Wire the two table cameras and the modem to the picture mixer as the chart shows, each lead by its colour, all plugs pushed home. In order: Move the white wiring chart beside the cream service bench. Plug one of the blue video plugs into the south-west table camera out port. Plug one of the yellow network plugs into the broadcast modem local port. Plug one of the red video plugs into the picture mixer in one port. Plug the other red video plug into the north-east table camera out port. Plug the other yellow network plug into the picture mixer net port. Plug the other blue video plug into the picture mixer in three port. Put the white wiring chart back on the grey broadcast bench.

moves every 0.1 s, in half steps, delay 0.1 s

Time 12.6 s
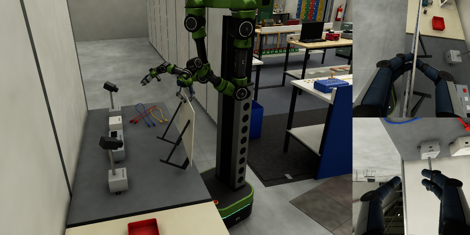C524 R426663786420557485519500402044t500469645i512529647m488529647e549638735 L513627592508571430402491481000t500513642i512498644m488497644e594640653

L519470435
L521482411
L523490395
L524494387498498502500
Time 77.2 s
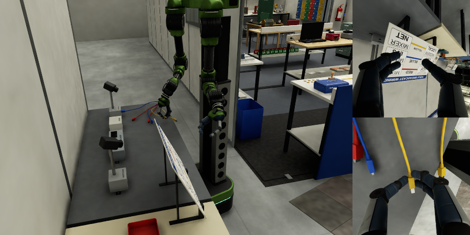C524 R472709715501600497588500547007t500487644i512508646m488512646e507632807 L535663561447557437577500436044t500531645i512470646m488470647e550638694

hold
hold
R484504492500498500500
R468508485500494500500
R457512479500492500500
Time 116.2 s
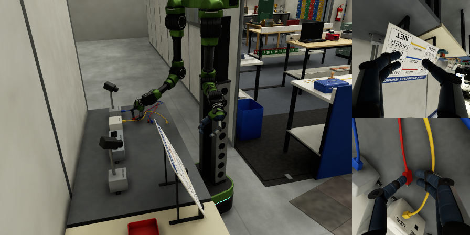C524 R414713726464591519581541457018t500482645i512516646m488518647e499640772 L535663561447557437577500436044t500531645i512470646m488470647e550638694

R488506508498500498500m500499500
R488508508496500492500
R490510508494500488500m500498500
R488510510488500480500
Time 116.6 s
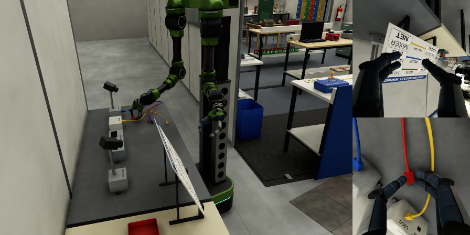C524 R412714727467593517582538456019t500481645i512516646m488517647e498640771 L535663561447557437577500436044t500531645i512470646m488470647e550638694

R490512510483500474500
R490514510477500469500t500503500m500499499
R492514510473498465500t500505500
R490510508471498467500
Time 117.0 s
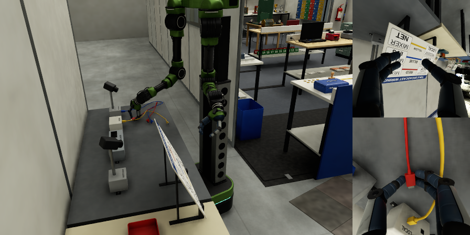C524 R411716728482598507586519453019t500480646i512516646m488516646e498640771 L535663561447557437577500436044t500531645i512470646m488470647e550638694

R492512508471498469500
R494510506479498478500t500504499
Ri500501502m500500501
Rt500504498m500499500
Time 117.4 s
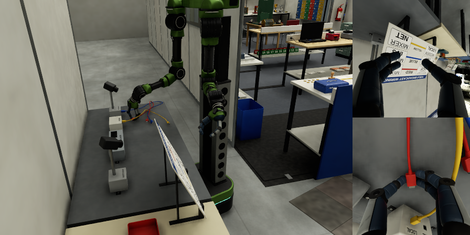C524 R410716729496600495588501453018t500482646i512517646m488518647e497640770 L535663561447557437577500436044t500531645i512470646m488470647e550638694

Ri500499501m500498500
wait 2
R500510500498500500500t500511496i500494498m500492497
Rt500520491i500486495m500484494
Rt500527486i500480492m500478491
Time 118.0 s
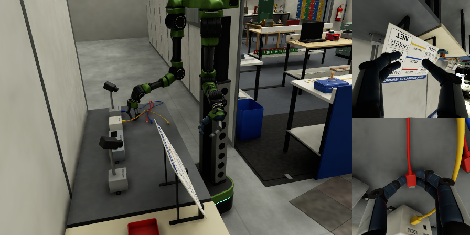C524 R410716729497600494588500453017t500483645i512517646m488517647e497640770 L535663561447557437577500436044t500531645i512470646m488470647e550638694

Rm500479491
R500500502
R500484502t500525488
R500468502
R500454502
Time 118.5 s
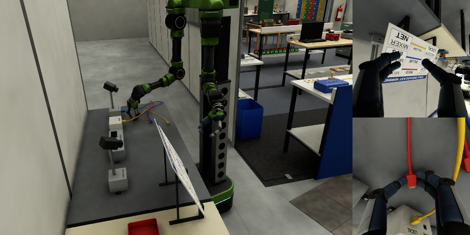C524 R410716729497600493588499453015t500484644i512516646m488516646e497640771 L535663561448557437577500436044t500531645i512470646m488470647e550638693

R502458502
hold
hold
R502496500
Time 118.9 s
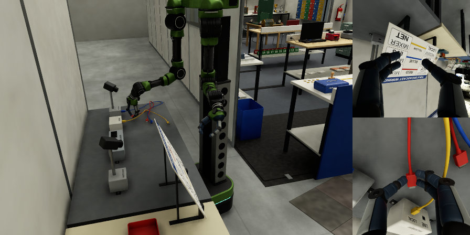C524 R410710729497600493588500453015t500484644i512516646m488516646e498640771 L535663561447557437577500436044t500531645i512470646m488470647e550638694

hold
hold
R499474534492514498500
R498450568484524496500
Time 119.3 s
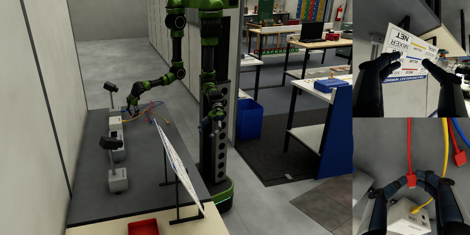C524 R410709729497600493588499453015t500484644i512516646m488516646e499640771 L535663561448557437577500436044t500531645i512470646m488470647e550638693

R502430586476530497500
R514424584476526499500
R531422555478514507500
R553424521484502512500t500524488i500479491
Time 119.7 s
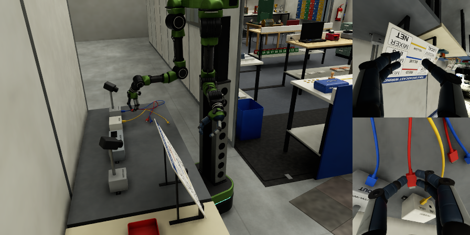C524 R410698741496598481580491441015t500484644i512516646m488516646e508639775 L535663561447557437577500436044t500531645i512470646m488470647e550638694

R572430484490486520500
R587436456495476524500
R595442440499468528500
R596444434501466530500
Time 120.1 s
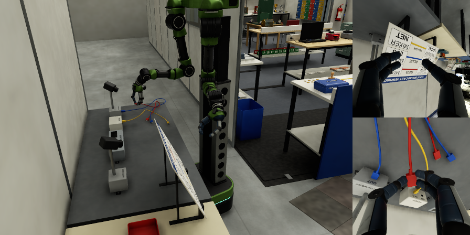C524 R422687738487596475585498447015t500484644i512516646m488516646e522636784 L535663561447557437577500436044t500531645i512470646m488470647e550638694

R596446432503464532500
R591448436503466530500
R565462452501474522500
R535480475
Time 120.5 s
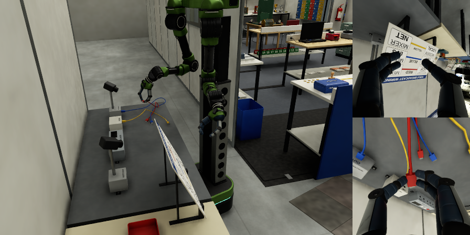C524 R437678727475593474592514464015t500484644i512516646m488516646e524631802 L535663561447557437577500436044t500531645i512470646m488470647e550638693

hold
R504498496
hold
hold
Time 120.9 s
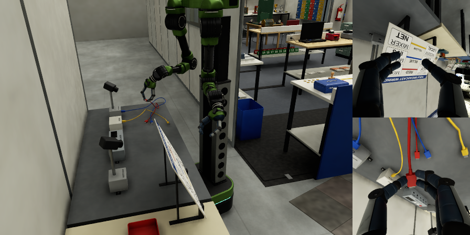C524 R440677725474592472593517468015t500484644i512516646m488516646e523630804 L535663561447557437577500436044t500531645i512470646m488470647e550638694

B501502500
B503509500
B506519500
B510529500
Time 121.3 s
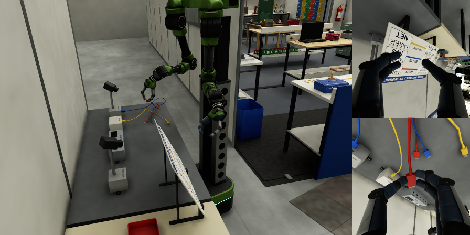C524 R440677724474592471593517468015t500484644i512516646m488516646e524630800 L535662560448557437577499436044t500531645i512470646m488470647e551638689

B513538500
B515546500
B517552500
B519556500
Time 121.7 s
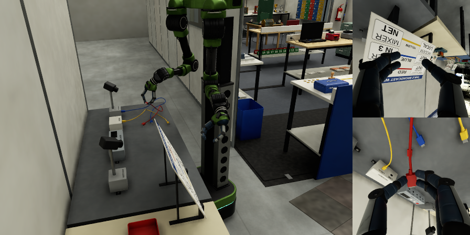C524 R443677704474592472593517468015t500484644i512516646m488516646e527630779 L539662540448557437577500436044t500531645i512470646m488470647e554638669

B521560501
B521562501
B521562500
B521561500
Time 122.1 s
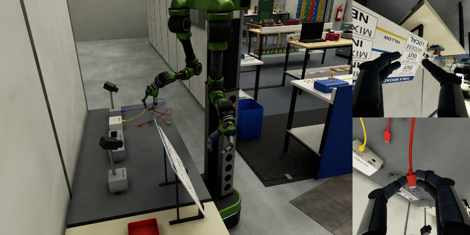C524 R448677676474592472593517468015t500484644i512516646m488516646e532630751 L543662512448557437577500436044t500531645i512470646m488470647e559638641

B520559500
B518554500
B516548500
B514541500
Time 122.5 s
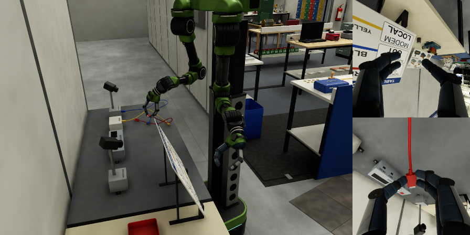C524 R452677649474592472593517468015t500484644i512516646m488516646e536630726 L548663485448557437577500436044t500531645i512470646m488470647e563638616

Rt500523489m500479490 B511533500
B508524500
B505514500
hold
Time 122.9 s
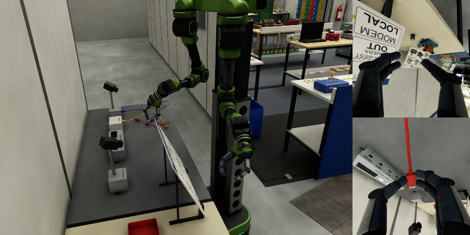C524 R455677635474592472593517468015t500484644i512516646m488516646e538630714 L550663471448557437577500436044t500531645i512470646m488470647e565638604

hold
B500500500
R502500500500502500500
R505506472498512494500
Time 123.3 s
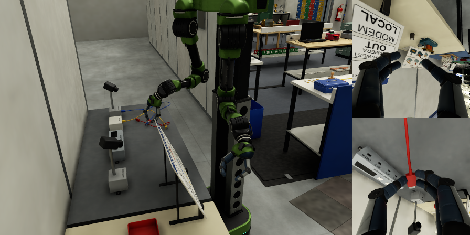C524 R454677636474592472593517468015t500484644i512516646m488516646e538630714 L550662472448557437577500436044t500531645i512470646m488470647e565638604

R507516446496526488500
R508522428494536484500
R510524422494542482500
R510524420494544480500
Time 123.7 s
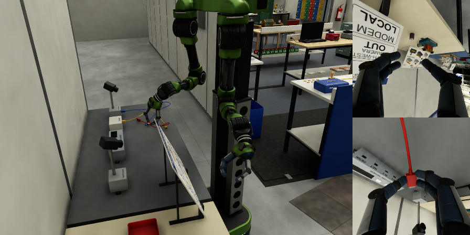C524 R456679627475593473589510455015t500484644i512516646m488516646e528635707 L550663471448557437577500436044t500531645i512470646m488470647e565638604

R510524418494546480500
R512524418496546480500
R512524418496546480500
R506526420496544480500
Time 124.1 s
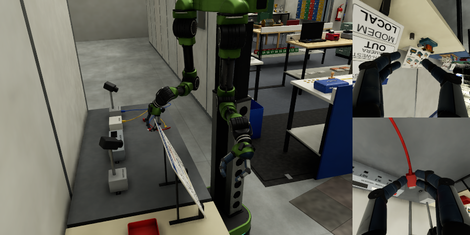C524 R457684614479595476574500433015t500484644i512516646m488516646e518639692 L550663472448557437577500436044t500531645i512470646m488470647e565638604

R498530426496544480500
R479538440498544480500
R457546457500542478500
R429556476501540476500
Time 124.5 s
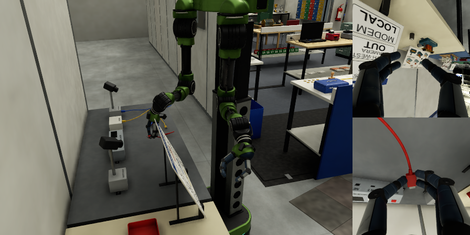C524 R456690602483596479555491417015t500484644i512516646m488516646e510640676 L550663471448557437577500436044t500531645i512470646m488470647e565638604

R408564492501538476500
R392570506503536476500i500478490m500479491
R388570514503534476500
R404558516504528480500
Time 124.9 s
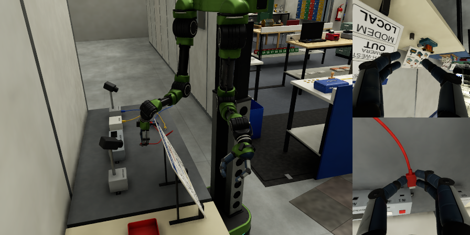C524 R441701600493598483534486407015t500484644i512516646m488516646e499637662 L550663471448557437577500436044t500531645i512470646m488470647e565638604

R426544514502520486500
R456526509502512492500
hold
hold
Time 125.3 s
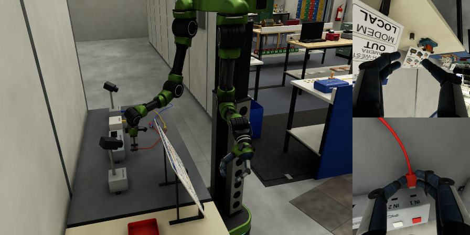C524 R430708602500599485522485404015t500484644i512516646m488516646e491634656 L550663471448557437577500436044t500531645i512470646m488470647e565638604

hold
hold
hold
hold
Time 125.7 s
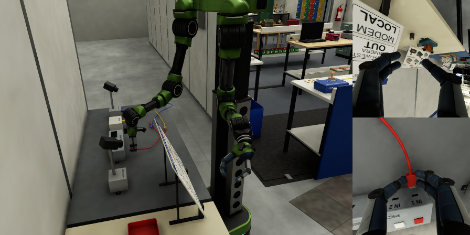C524 R429708602500599485522486403015t500484644i512516646m488516646e490634656 L550663471448557437577500436044t500531645i512470646m488470647e565638604

hold
hold
hold
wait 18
Rt500523490
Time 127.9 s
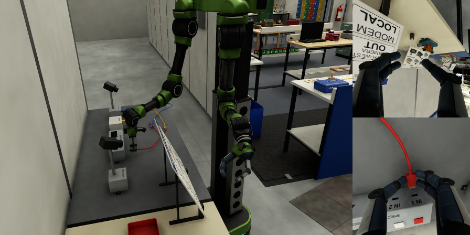C524 R429708602500599485522486403015t500484644i512516646m488516646e490634656 L550663471448557437577500436044t500531645i512470646m488470647e565638604

hold
hold
hold
hold
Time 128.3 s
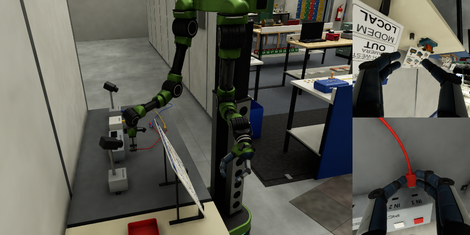C524 R429708602500599485522486403015t500484645i512515645m488516646e490634656 L550663471448557437577500436044t500531645i512470646m488470647e565638604

hold
hold
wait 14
R496498500502502500500
R492498496504502500500
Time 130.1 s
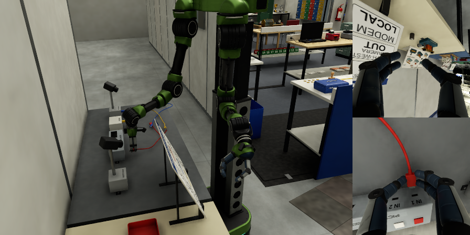C524 R429708602500599485522486403015t500483645i512515645m488516646e490634656 L550663471448557437577500436044t500531645i512470646m488470647e565638604

R488498494506502502500
R488498492506502502500
R488498494506502502500
R486498494506504502500
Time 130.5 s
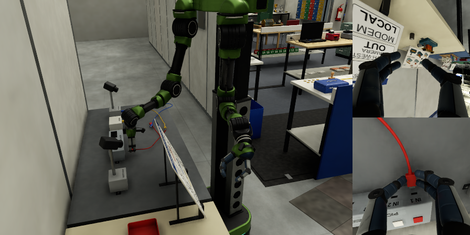C524 R427708601499599489521489403015t500483645i512515645m488516646e488632653 L550663471448557437577500436044t500531645i512470646m488470647e565638604

R488498494
R488498494504502502500
R488498496
R490498498
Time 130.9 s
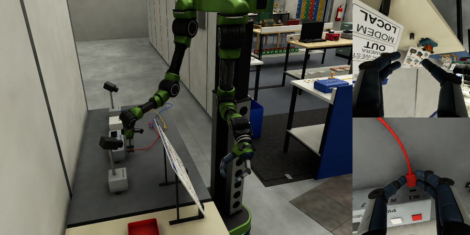C524 R425708600498600491519492402015t500483645i512515645m488516646e485630650 L550663471448557437577500436044t500531645i512470646m488470647e565638604

R490498500502500500500
R490498500
R492498500
R492500500
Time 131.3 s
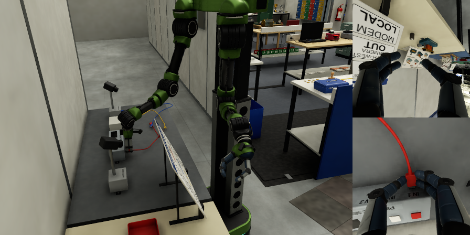C524 R423708599498600492519493402015t500483645i512515645m488516646e484629649 L550663471448557437577500436044t500531645i512470646m488470647e565638604

R490498498
R488498498
hold
hold
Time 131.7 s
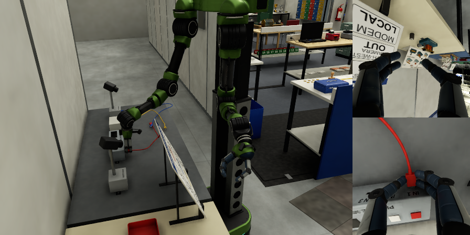C524 R423708599498600493519493402015t500483645i512515645m488515646e483628648 L550663471448557437577500436044t500531645i512470646m488470647e565638604

hold
hold
R488498498
R482498498498498502500
R478498498498496502500
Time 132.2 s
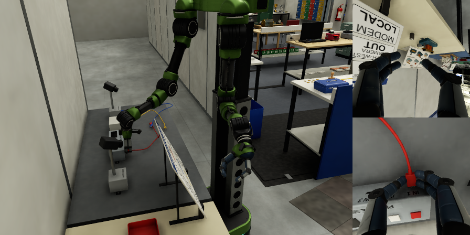C524 R422708599499600493519493402015t500483645i512515645m488515646e482628647 L550663471448557437577500436044t500531645i512470646m488470647e565638604

R476498497
R478500498
R480498498
Rt500526486i500481492
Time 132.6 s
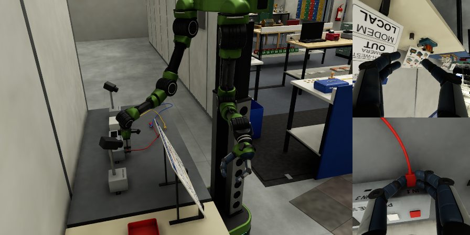C524 R421708599499600493522493403015t500483645i512515645m488515646e481628647 L551663471447557437577500436044t500531645i512470646m488470647e565638604

R484498498
R490498498
R496498500500504502500
R502498502500506500500
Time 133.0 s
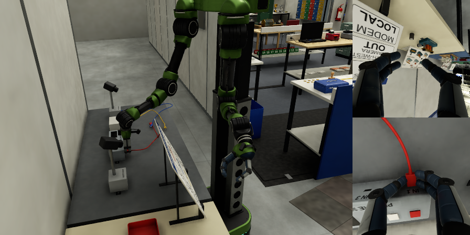C524 R421708599498600492522493403015t500484644i512516646m488516646e482628647 L551663471447557437577500436044t500531645i512470646m488470647e565638604

R508498502500506500500
hold
hold
hold
